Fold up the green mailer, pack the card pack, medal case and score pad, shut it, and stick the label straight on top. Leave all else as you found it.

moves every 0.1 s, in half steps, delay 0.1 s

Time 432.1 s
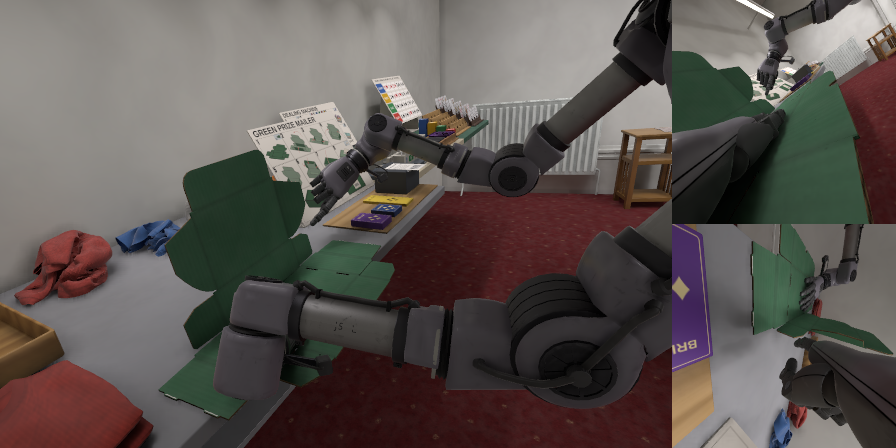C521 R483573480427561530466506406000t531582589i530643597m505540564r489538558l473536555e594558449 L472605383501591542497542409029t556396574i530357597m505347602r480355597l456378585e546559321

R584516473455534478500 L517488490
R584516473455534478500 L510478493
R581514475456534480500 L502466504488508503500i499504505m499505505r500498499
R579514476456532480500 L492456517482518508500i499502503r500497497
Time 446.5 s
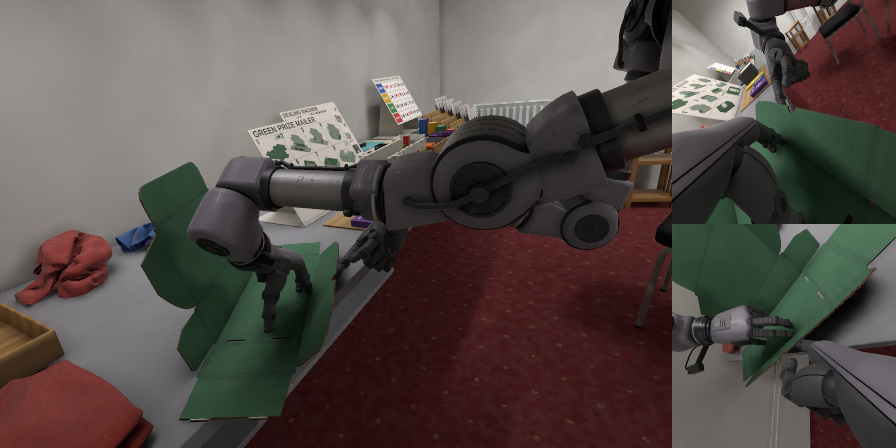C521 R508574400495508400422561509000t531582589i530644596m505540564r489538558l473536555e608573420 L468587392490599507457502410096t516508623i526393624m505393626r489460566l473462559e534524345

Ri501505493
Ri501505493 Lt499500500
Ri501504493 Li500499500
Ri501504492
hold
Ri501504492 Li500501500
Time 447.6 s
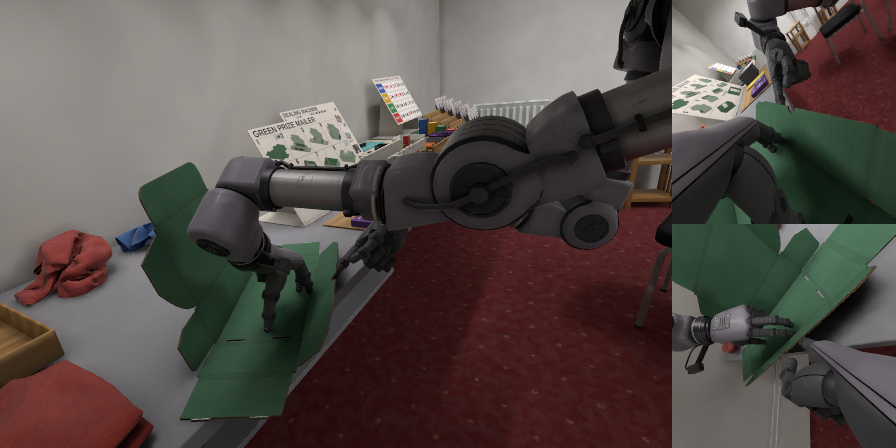C521 R508574400495508400422562509000t531582589i531649590m505540564r489538558l473536555e608573420 L468587393491599507457503410096t516508623i526393624m505393626r489460566l473462559e534524345

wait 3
Li500502501
Li500503501
hold
hold
Li500503501
Ri500503494 Li500504501
R490500511500492500500 Li500505501
R471502528500480500500
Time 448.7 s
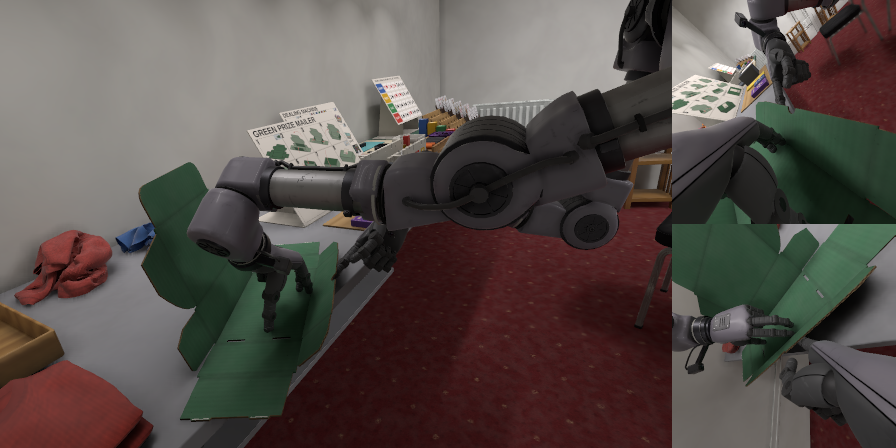C521 R508575401497508400422562507000t531582589i531649589m505540564r489538558l473536555e607572421 L469587393491599508457503410096t515509623i526395624m505393626r489460566l473462559e534524345

R456500544501470502500 Li499506502
R450498549502468504500 Lt500501500i499506502
R449496547502468505500i501505493 Lt500503500i499505502
R451496546501468506500i501505493 Lt500503500
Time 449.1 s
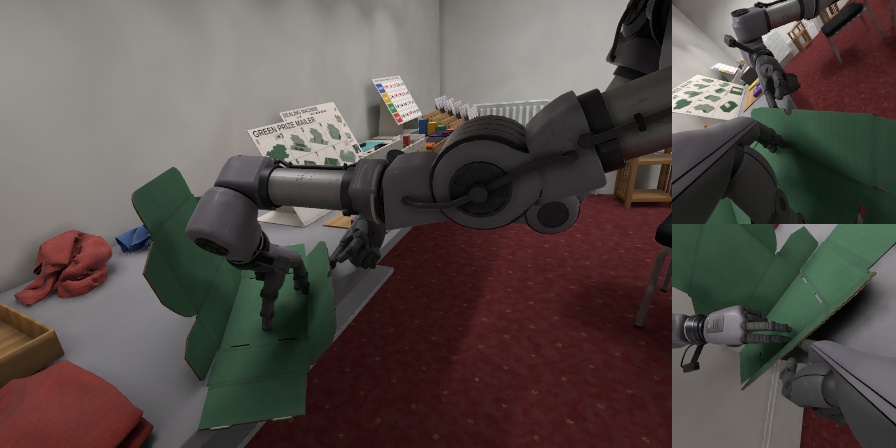C521 R500576410519507402423563490000t531582589i531648591m505540564r489538558l473536555e589564434 L468587393491599508458503409096t515510623i525400626m505393626r489460566l473462559e533524344

R456496544501468506500i501504493 Lt500502500
R463498539502472505500i500499502 Li500502500
R465498533502476504500i500498504 Li500500499
R477498521502484504500i499496505 Li500498499m500497499
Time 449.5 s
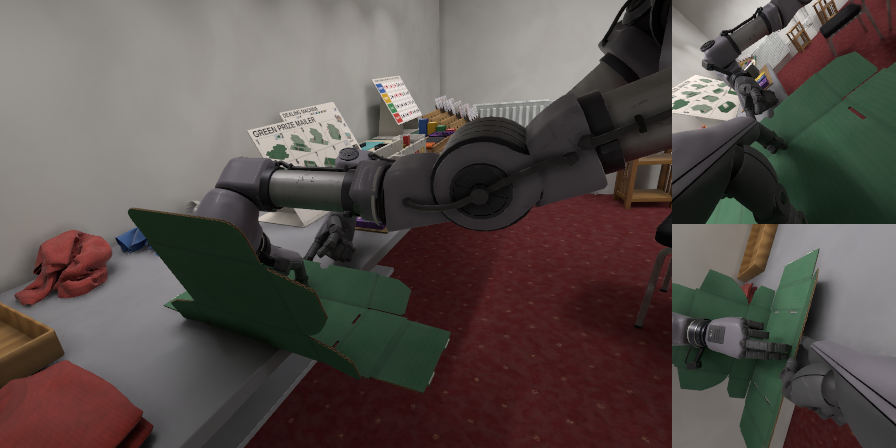C521 R493575418537507407426562475000t531582589i531649589m505540564r489538558l473536555e568545441 L468587393491599508457503410096t515512623i525402627m505396626r489460566l473462559e534525344

Ri499495507 Li500499500
Ri499492509 Li500501501
Ri499489511 Lt499501500m500496500
Ri499491510 Li500499500
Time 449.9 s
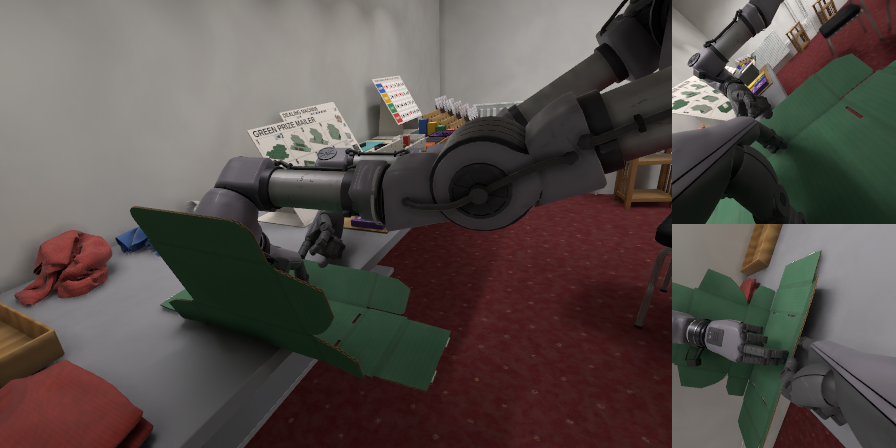C521 R491575420541508409427562472000t531582589i530644596m505540564r489538558l473536555e565541441 L468587392491599507457503410096t515512623i525401626m505395625r489460566l473462559e534524344

Ri499491509 Li500498499
Ri499494506 Li500497498
Ri500497503 Lt501500500i500496498m500496499
Ri500501499 Li501494497m500495499
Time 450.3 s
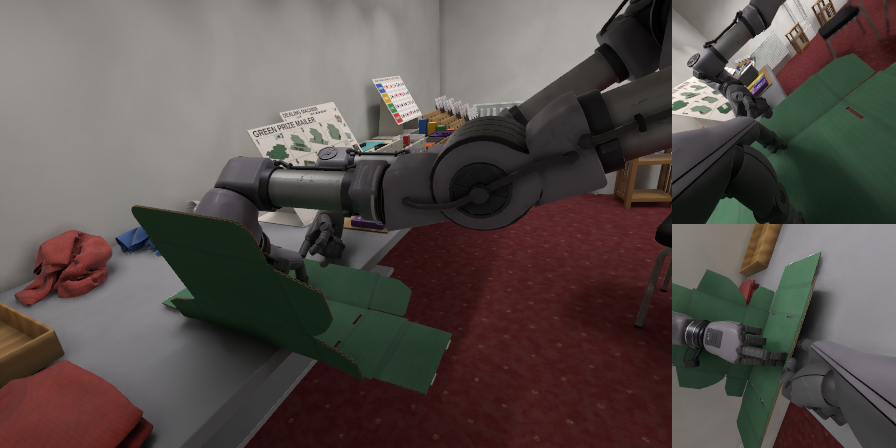C521 R491575420540509409426562473000t531582589i530640601m505540564r489538558l473536555e565541441 L468587392491599508456503410096t514512623i525402627m505395625r489460566l473462559e533524344

Ri500504496 Li501492497
Ri501505494 Li501491497
Ri501505493 Li501491497m500495500
Li501492497m500495500
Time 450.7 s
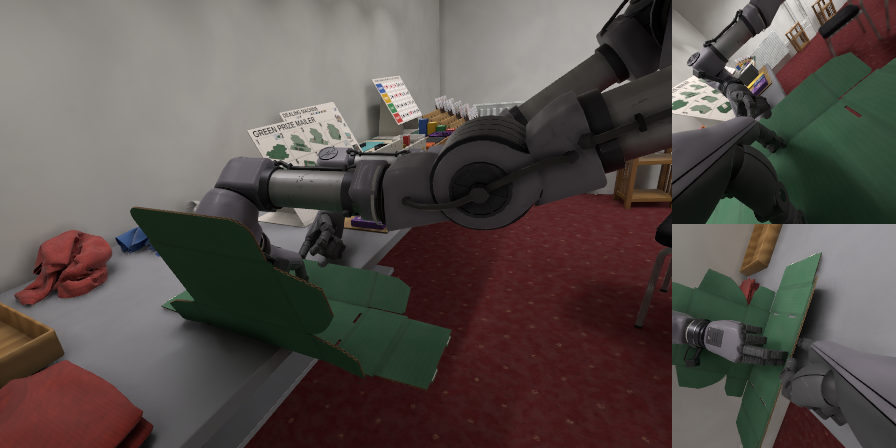C521 R491575420541508409426562473000t531582589i531645595m505540564r489538558l473536555e565541441 L468587392491599507457503410096t515512623i526397625m505393625r489460566l473462559e533524344

Ri500502497 Li501493497
Ri500499502
Ri499495506
Ri499492510 Lm500497500
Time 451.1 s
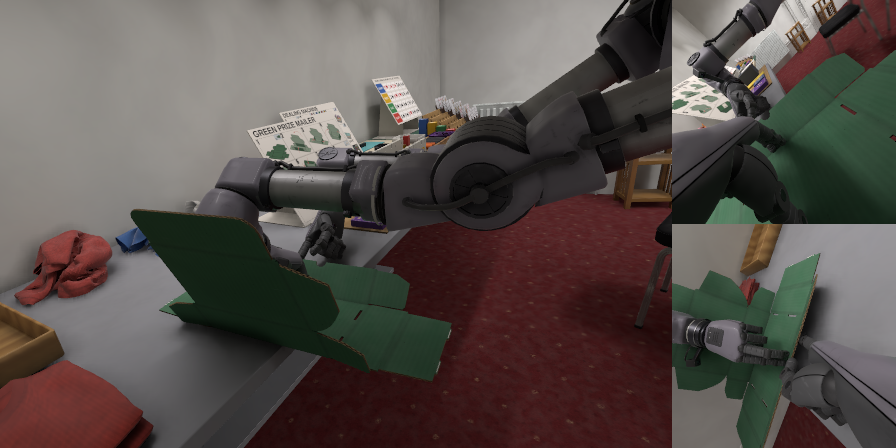C521 R491575420541508409427562473000t531582589i531646594m505540564r489538558l473536555e565541441 L468587392491599507457503410096t516512623i526394624m505393625r489460566l473462559e534524344

Ri499490511
Ri499491510 Li500499500
Ri499490510 Li500500501
Ri499492508
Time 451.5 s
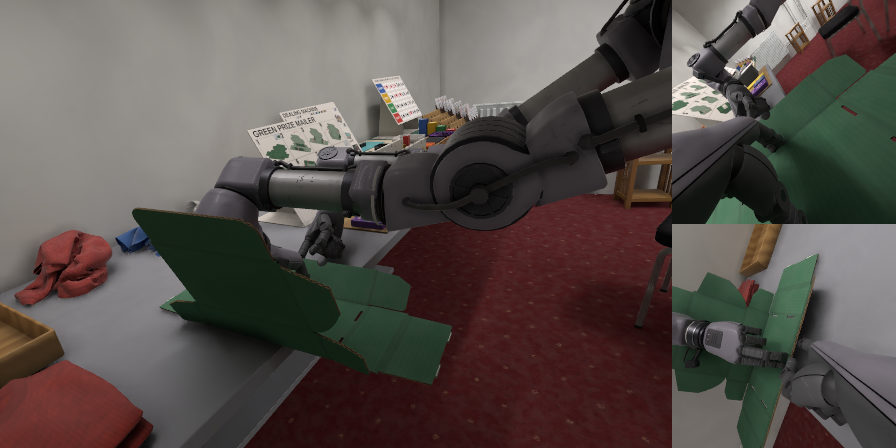C521 R491575420540509409426562474000t531582589i530641599m505540564r489538558l473536555e565541441 L468587392491599508456503410096t516512623i526393624m505393625r489460566l473462559e533524344

Ri499494505 Lm500498499
R503500497498496501500i500498502 Lt499500499
Ri500501499 Lt499501499
R502498495i501504495 Lt499502499
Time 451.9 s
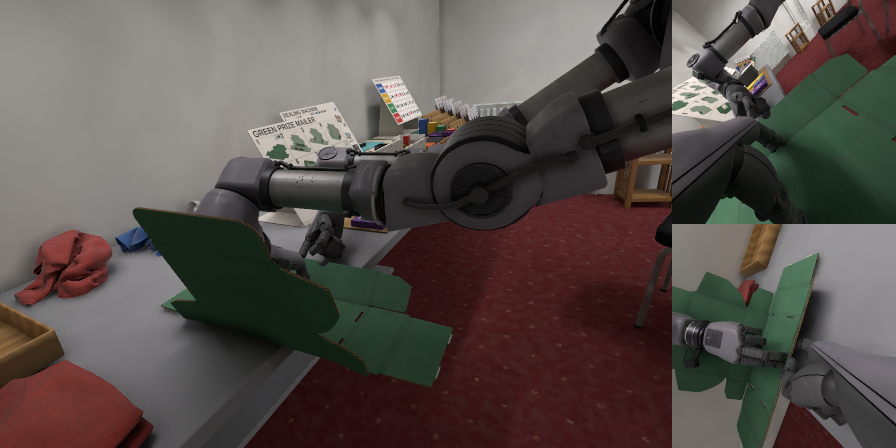C521 R491575420541508409426562473000t531582589i530641600m505540564r489538558l473536555e565541441 L469587392491599508456503410096t515513622i526396625m505393625r489460566l473462559e533524344

Ri501505493 Lt499503499
Ri501506492 Lt499503498i500498499m500497500
Lt500501500
Ri500500501 Lt501498501i500497499
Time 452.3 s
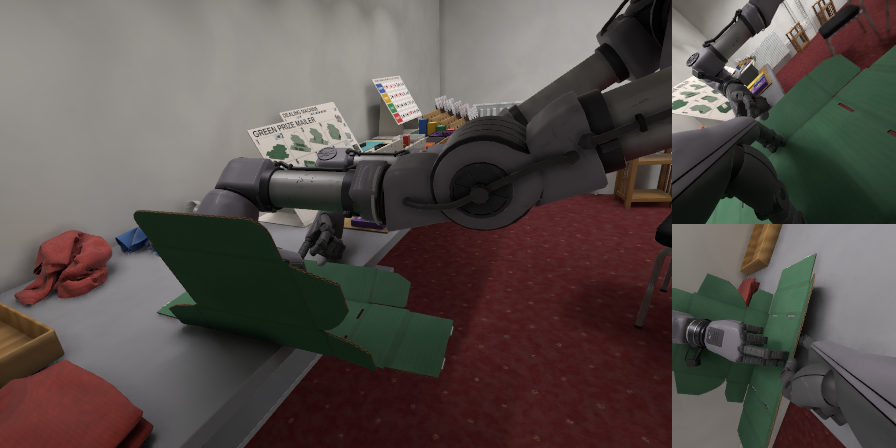C521 R491575420541508409427562472000t531582589i531647592m505540564r489538558l473536555e565541441 L468588392491599507457503410096t514515621i526396625m505394625r489460566l473462559e534524344

Ri499496506 Lt501497502m500497500
Ri499495507 Lt501497502
Ri499492510 Li500498499
Ri499489512 Lt501497501i500501500
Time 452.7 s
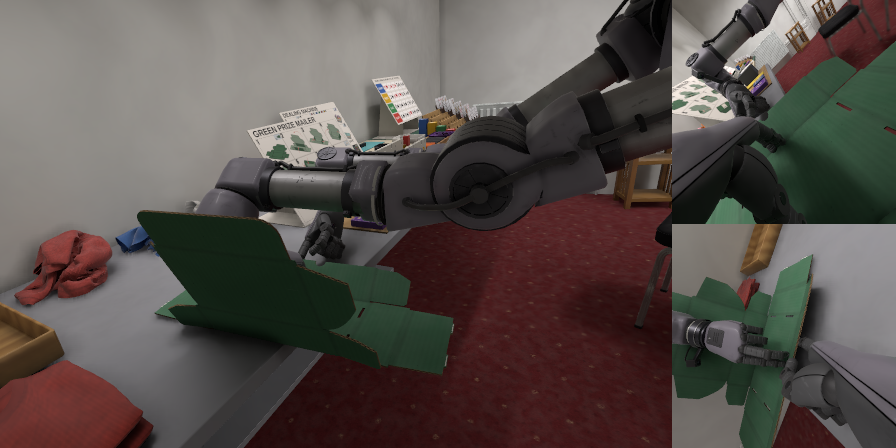C521 R491575420541508409427562473000t531582589i530645596m505540564r489538558l473536555e564541441 L468587392491599507456502410096t515514622i526393624m505393625r489460566l473462559e534524344

Ri499490510
Ri500497503 Lt501496501
Ri500501498
Ri500503495 Li500497499
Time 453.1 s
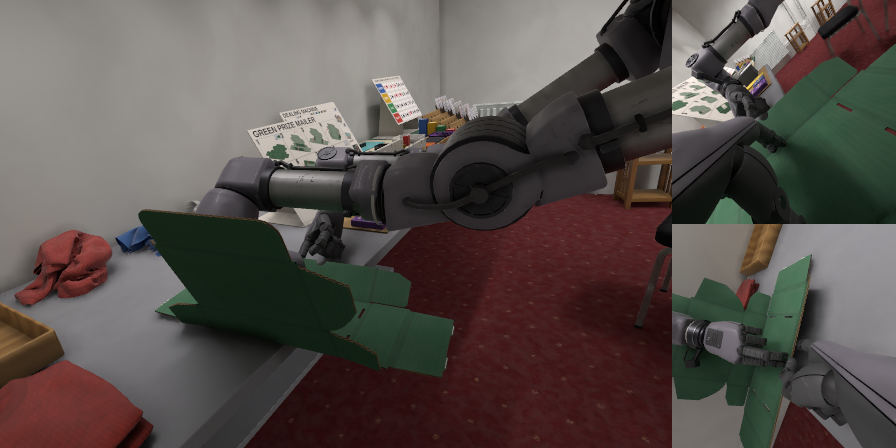C521 R491575420541508409427562473000t531582589i530641599m505540564r489538558l473536555e565541441 L468587392491599507456503410096t515513623i526397625m505394625r489460566l473462559e534524344

Ri501504493 Li500496499
Ri501504494
Ri500504496 Lt500497501i500497499
Ri500498504
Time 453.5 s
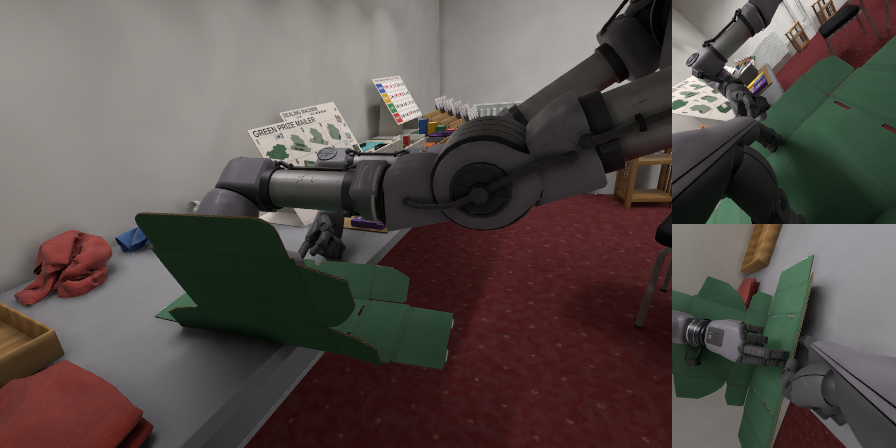C521 R491575420541508409427562472000t531582589i531646593m505540564r489538558l473536555e565541441 L468587392491599507457502410096t515512623i526393624m505393625r489460566l473462559e534524345

Ri499495507
Li500501501m500499500
Ri499494507
Ri499494507
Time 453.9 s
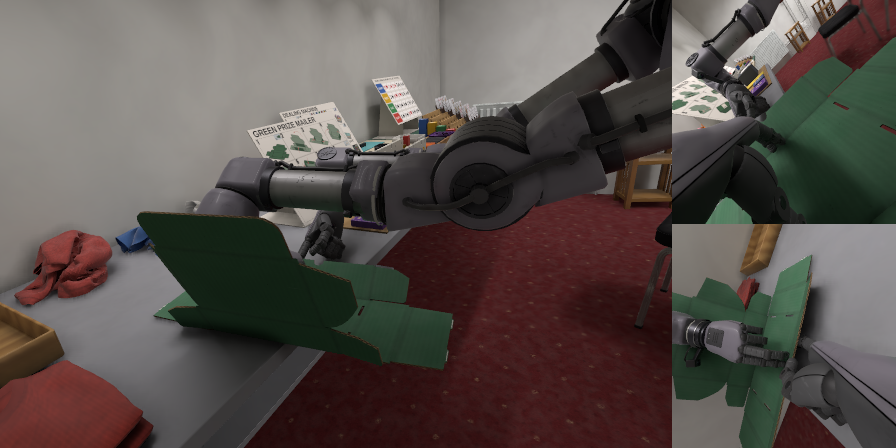C521 R491575420541508409427562473000t531582589i530644596m505540564r489538558l473536555e564541441 L468587392491599507456502410096t515512623i526394624m505393625r489460566l473462559e534525345

Ri499494507 Lt500498500i500501500
hold
hold
Ri500496504 Lt500497500
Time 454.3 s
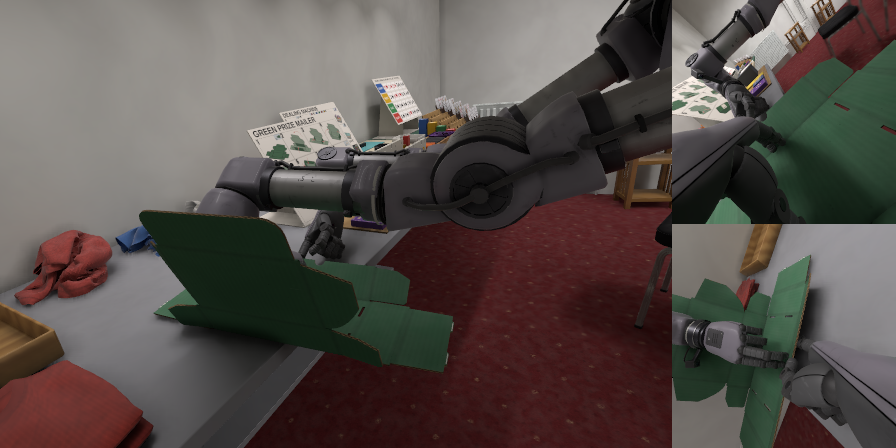C521 R491575420541508409426562473000t531582589i530642598m505540564r489538558l473536555e565541441 L469587392491599507456502410096t515512623i526395624m505393625r489460566l473462559e534524345

Ri500497503 Lt500496501
Ri500498502 Lm500500499
Ri500499501 Lt501497501m500501500
Ri500499500
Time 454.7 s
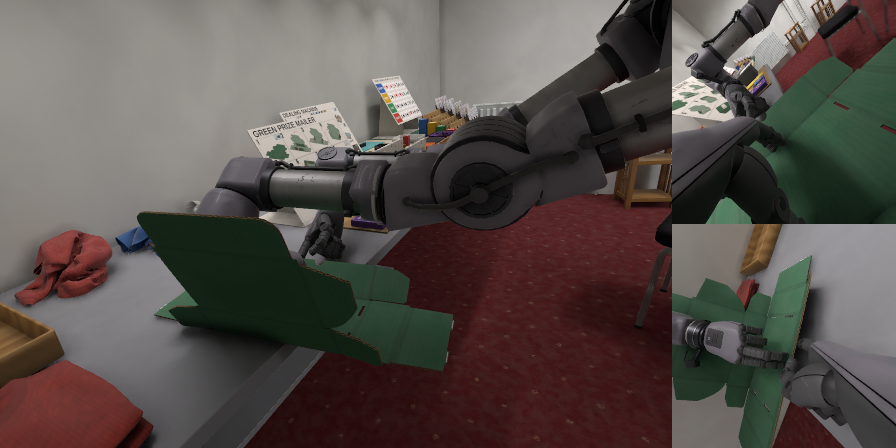C521 R491575420541508409426562473000t531582589i530643597m505540564r489538558l473536555e565541441 L469587392491599507456502410096t515511623i526394624m505393625r489460566l473462559e534524345

Ri500499500
R508490499
R515478500
R523476498494502505500i500497504
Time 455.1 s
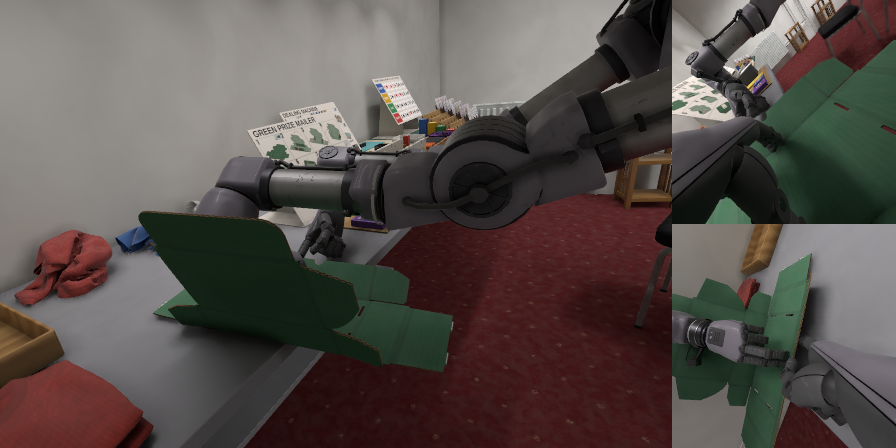C521 R493573420541508409427562473000t531582589i531645594m505540564r489538558l473536555e567543441 L468587392491599507456502410096t516511623i526395624m505393625r489460566l473462559e534524345

R530480498485508511500i499495507 Lm500501501
R529490496482510513500i499495507
R524498496481510511500
R517502494479508512500i499493509 Lt500497500
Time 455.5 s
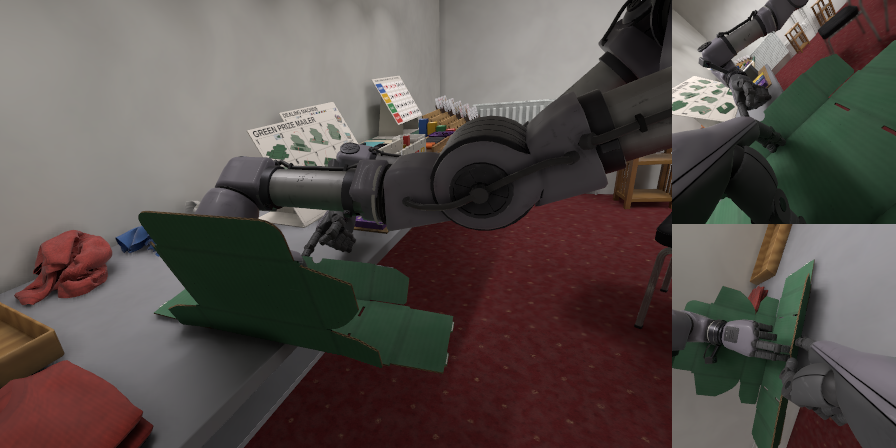C521 R497571419534501406421555472000t531582589i530645596m505540564r489538558l473536555e578553443 L469587392491599507456503410096t515510623i526395624m505394625r489460566l473462559e534524345

R517502494480508513500i499491510
R523506492479512516500i499490510
R530510489475516518500i499495505 Li500502501
R526510490478514514500i500500499
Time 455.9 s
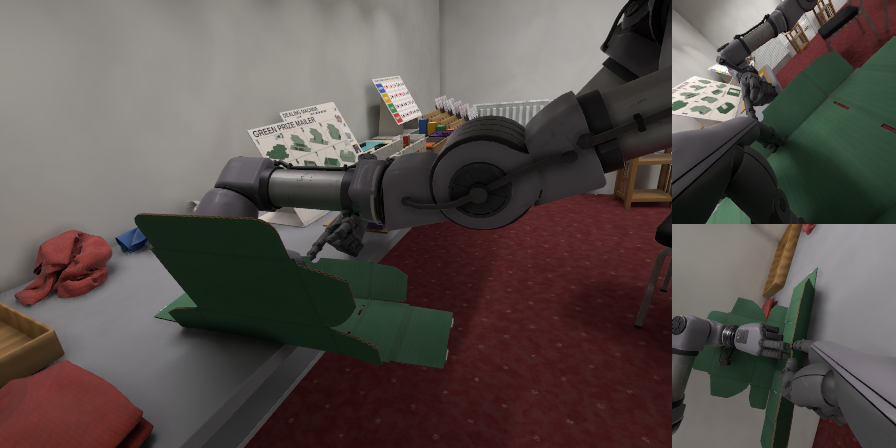C521 R501571418525490404413542473000t531582589i530639601m505540564r489538558l473536555e589560444 L468587392491599508456503410096t515509623i526395624m505394625r489460566l473462559e534524344

Ri500503495
Ri501505492 Li500499500
R497498499499498503500i501506492 Lt501499501
Ri501506494 Lm500499500
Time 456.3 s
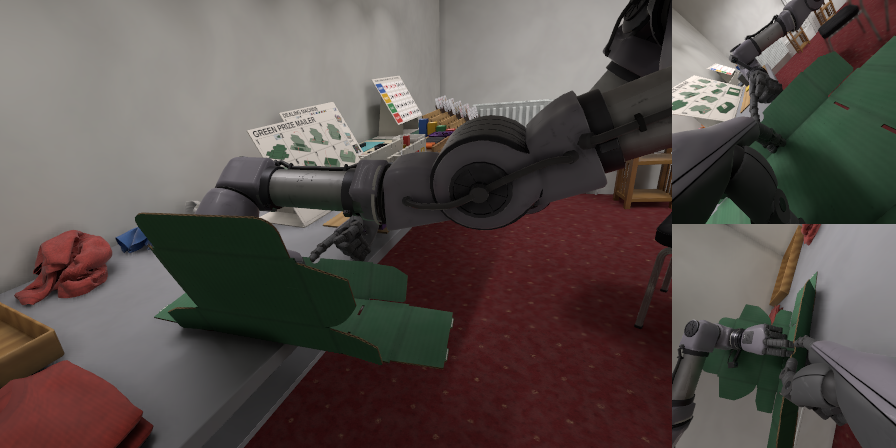C521 R503572418522486404412539474000t531582589i531645593m505540564r489538558l473536555e592562444 L468587392491599507456502410096t515509623i526395625m505394626r489460566l473462559e534524345

Ri500499503 Li500498499
R501502497499500503500i499495507 Lt501499500
R512506492494506507500i499490512 Lm500498500
R525510487488514512500i499488513
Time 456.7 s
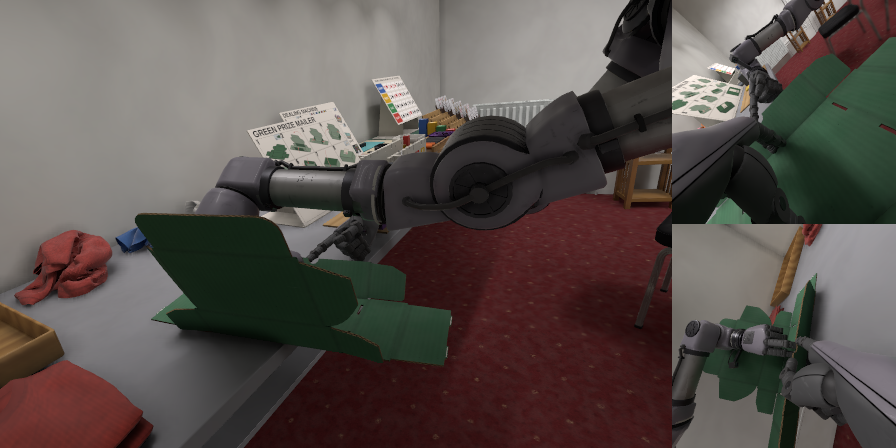C521 R504572417519484403410535476000t531582589i530644596m505540564r489538558l473536555e594563444 L468587393491599507456502410096t516509623i526397625m505394626r489460566l473462559e534524345

R532514488488510516500i498487513 Li500496498
R528518494494502520500i499489510 Lm500498500
R522520501496500521500i500502498 Li500496499
R522528501497500517500i501508492l500501499
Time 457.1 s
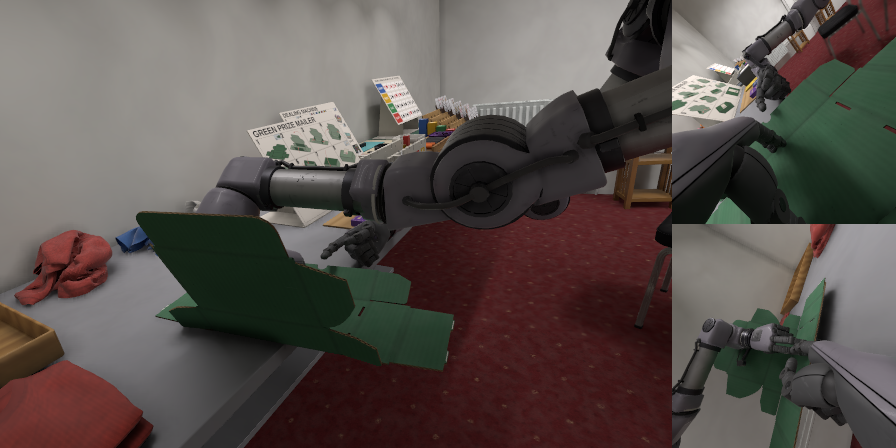C521 R508573416519484403405521478000t531582589i529635605m505540564r489538558l473536555e600565444 L468587392491599507456502410096t516509623i526395625m505393626r489460566l473462559e534524345

R502502499500500500500i501509491 L504502498m500500499
R504500498i501506494 Li500500501
hold
L502500499
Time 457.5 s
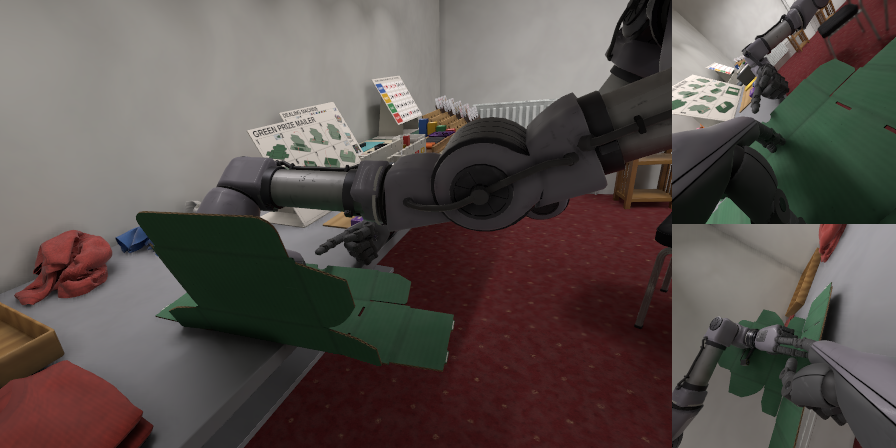C521 R508572416519484403405521478000t531582589i530643597m505540564r489538558l473537554e600566444 L469587393491599507456502410096t515509623i526395625m505393625r489460566l473462559e534525345

hold
Rl500499501
hold
hold
hold
hold
hold
hold
hold
hold
hold
hold
L502502499
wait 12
Lt500499500
hold
hold
hold
hold
hold
hold
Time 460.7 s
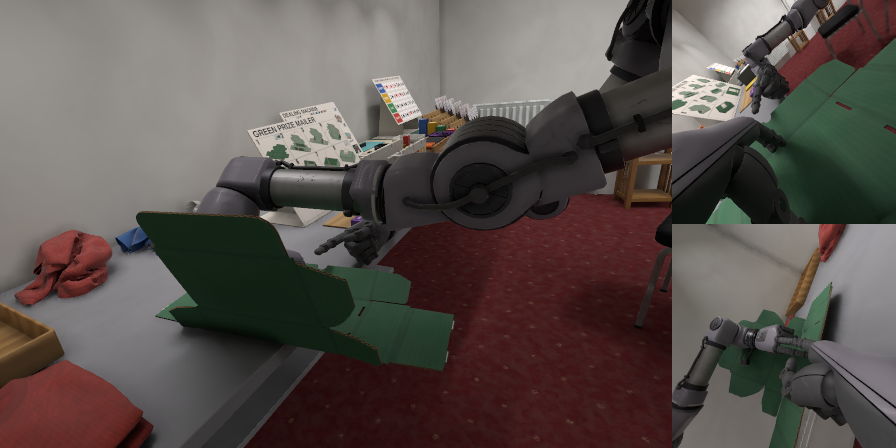C521 R508572416519484403405521478000t531582589i530643597m505540564r489538558l473536555e600566444 L469587393491599507456502410096t515508623i526396625m505393625r489460566l473462559e534525345

hold
hold
Lt499499500
hold
hold
Lt500500501
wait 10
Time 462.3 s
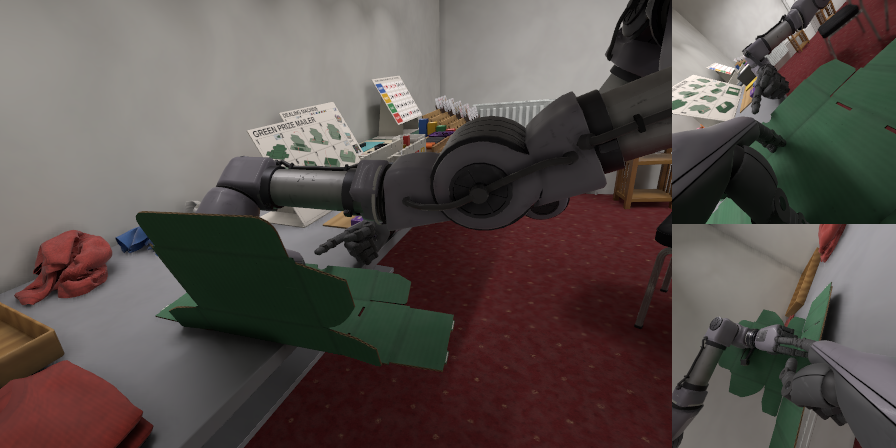C521 R508572416519484403405521478000t531582589i530643597m505540564r489538558l473536555e600566444 L469587393491599507456502410096t515508624i526396625m505393625r489460566l473462559e534525345

hold
hold
hold
Lt501500499
hold
Lt501500500
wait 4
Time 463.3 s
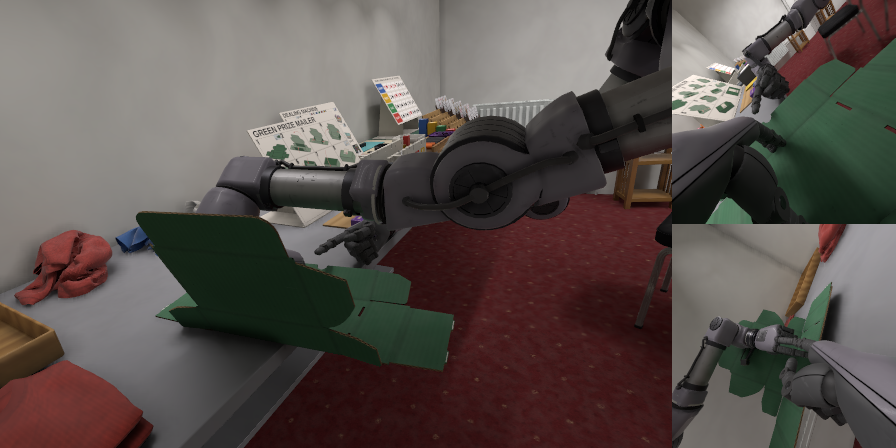C521 R508572416519484403405521478000t531582589i530643597m505540564r489538558l473536555e600566444 L469587393491599507456502410096t516508623i526396625m505393625r489460566l473462559e534525345

hold
hold
hold
hold
hold
hold
hold
hold
hold
hold
hold
hold
hold
hold
hold
Lt501500500
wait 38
R522494495
R543486489500502500500
R562492487504510505500
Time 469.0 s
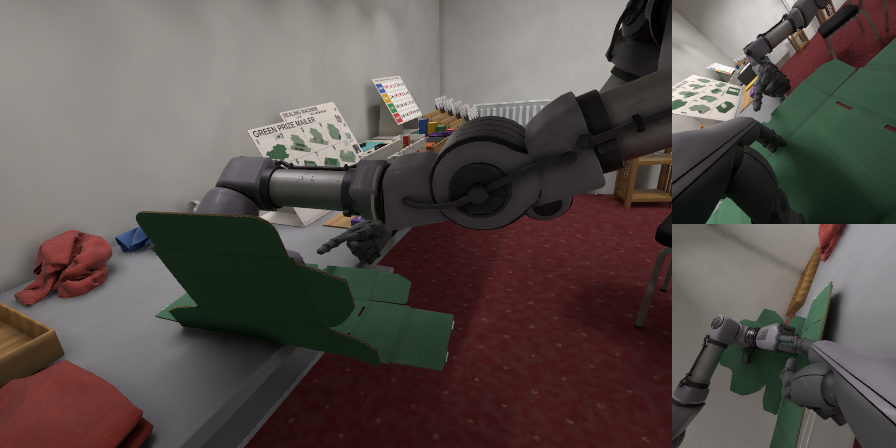C521 R513571415518485403404521479000t531582589i530643597m505540564r489538558l473536555e606567444 L469587392491599507456502410096t516508623i526396625m505393625r489460566l473462559e534525345

R570506486509520509500
R577518485510528513500
R577524485511530515500
R563538485508526518500
